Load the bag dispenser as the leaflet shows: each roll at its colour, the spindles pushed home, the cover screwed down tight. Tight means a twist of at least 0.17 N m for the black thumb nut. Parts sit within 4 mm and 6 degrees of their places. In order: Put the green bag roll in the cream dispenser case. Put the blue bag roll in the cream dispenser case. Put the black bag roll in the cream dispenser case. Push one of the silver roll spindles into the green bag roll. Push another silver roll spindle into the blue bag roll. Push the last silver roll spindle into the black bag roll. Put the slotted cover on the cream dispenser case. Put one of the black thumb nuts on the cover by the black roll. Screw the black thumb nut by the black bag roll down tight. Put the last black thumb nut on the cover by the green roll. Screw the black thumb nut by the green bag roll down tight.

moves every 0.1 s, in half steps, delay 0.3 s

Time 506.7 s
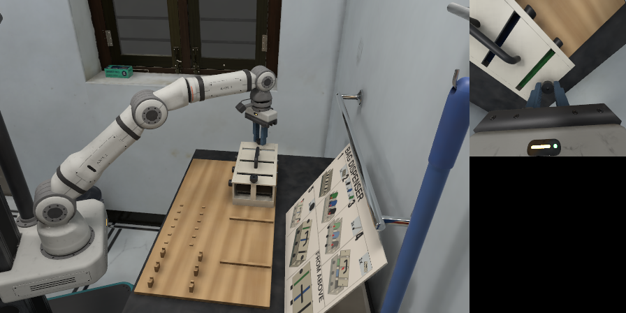C531 R524656531499600499443500582024e439608496

R499500498500500500516
hold
hold
hold
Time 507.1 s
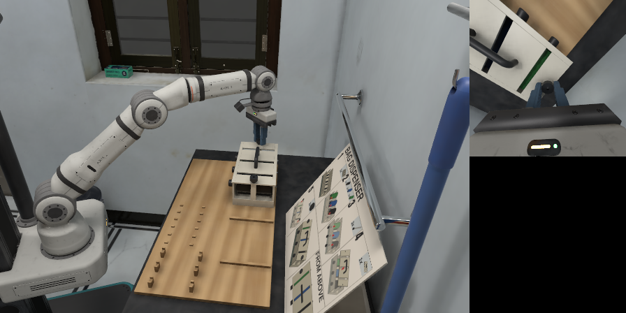C531 R524656531499600499444500583024e439608496

R500494500
R498474501500492500500
R494454501501482497500
R483442497502476490500
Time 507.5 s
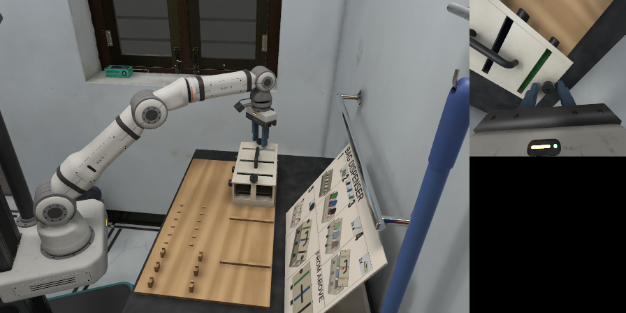C531 R524656530499600499444500583040e439608496

R473442490504476480500
R465454486509482472500
R460468481512488468500
R458476480511490466500
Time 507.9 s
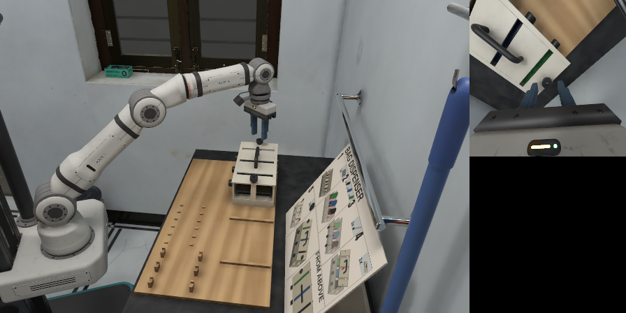C531 R521645530507600501432504573040e432600494

R458478482511492466500
R457476483511492466500
R458476482510492469500
R466482485508492474500
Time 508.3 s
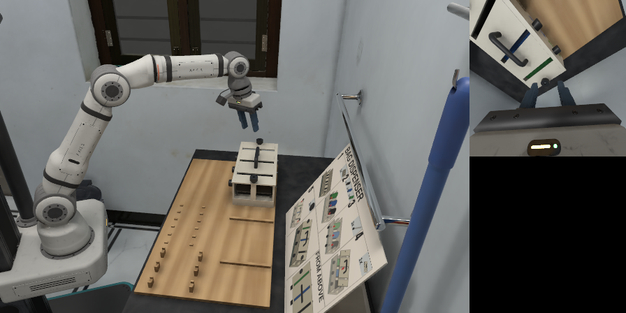C531 R514640526528596510428514568040e409581484

R478488490507494481500
R489494496
hold
hold
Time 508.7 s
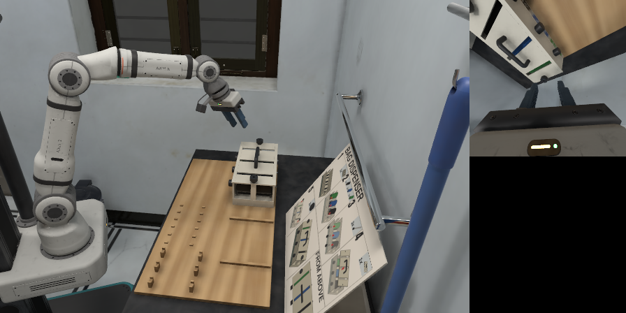C531 R506635523547587518428525565040e392574477

hold
hold
hold
hold
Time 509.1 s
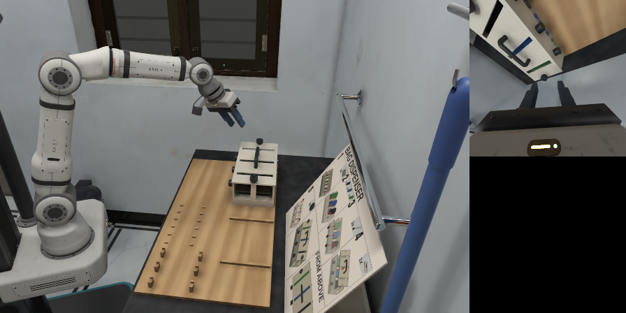C531 R505635523548585519428526565040e391574477

hold
hold
hold
hold
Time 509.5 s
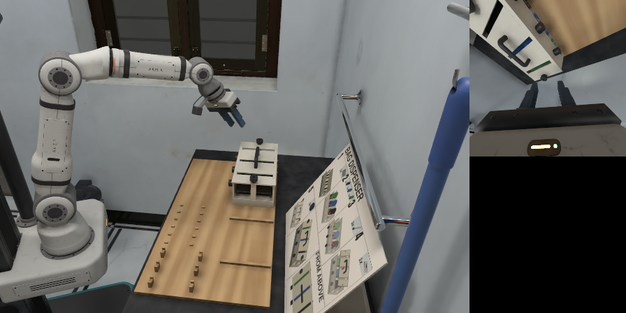C531 R505635523548585519428526565040e391574477

hold
hold
hold
hold
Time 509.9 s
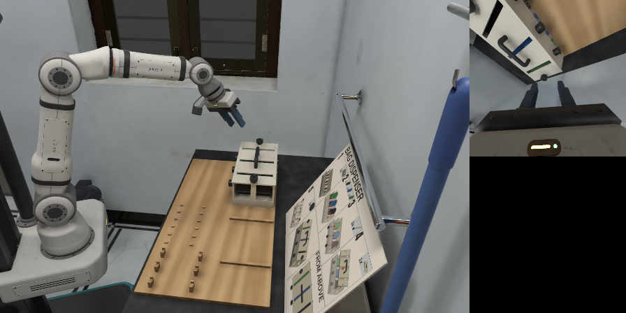C531 R505635523548585519428526565040e391574477

done
